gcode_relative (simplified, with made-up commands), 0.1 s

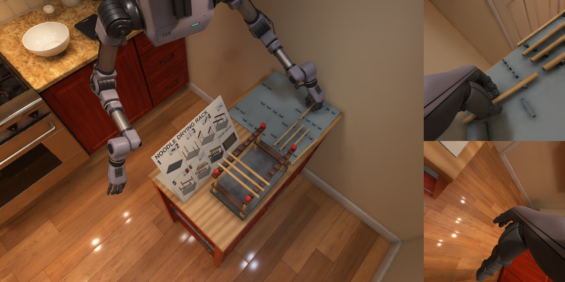R 299 -495 46, -40 -46 -79, 91 -8 -41, 96, tips 15 -12 123, 26 105 124, 5 106 125, -16 106 122, -40 102 103. L 398 579 31, -1 0 -100, -95 -30 1, 17, tips 15 -31 124, 22 -63 125, 5 -63 126, -11 -40 66, -27 -38 59. Base. Camera 933 -335 1204, -44 25 -86, 48 88 0

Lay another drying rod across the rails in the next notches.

T2 G91 G1 X0.0 Y0.0 Z0.0 A0.0 B0.0 C0.0 S16.7
